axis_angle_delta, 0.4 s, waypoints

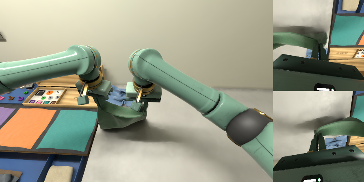R 438 57 1078, 10 1 -100, -14 99 0, 4. L 426 222 1077, 9 -1 -100, 9 100 0, 4. Base. Head 11 43. Camera 121 17 1467, 72 15 -68, 20 -98 0

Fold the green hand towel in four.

right position: -2.4 -4.0 4.9; rotation: -0.47 0.88 -0.07 0.6; gripper: 0.3
left position: -2.8 -4.0 4.8; rotation: 0.07 0.09 0.99 4.5; gripper: 0.2
base: 0.0 0.0 0.0
